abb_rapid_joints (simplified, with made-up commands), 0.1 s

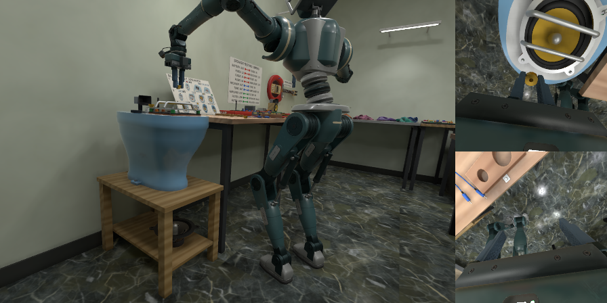R joints 58 66 -38 126 93 -115 55, 347 -297 1023, -1 0 -100, 0 -100 0, 110. L joints 63 118 -80 104 100 -74 9, 210 603 940, 0 -1 -100, 40 -91 1, 23. Torso joints 390. Base. Camera -795 940 846, 84 -51 -18, -51 -86 5
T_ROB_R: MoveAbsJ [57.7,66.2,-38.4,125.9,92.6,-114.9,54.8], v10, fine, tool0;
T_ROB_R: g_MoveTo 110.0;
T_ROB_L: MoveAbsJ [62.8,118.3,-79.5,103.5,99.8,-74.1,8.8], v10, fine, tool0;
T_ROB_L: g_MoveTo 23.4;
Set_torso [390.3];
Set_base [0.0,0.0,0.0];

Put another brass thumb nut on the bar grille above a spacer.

T_ROB_L: MoveAbsJ [62.6,117.1,-83.0,98.9,100.0,-71.0,3.7], v200, fine, tool0;
T_ROB_L: g_MoveTo 9.4;
Set_base [0.0,-0.1,0.0];
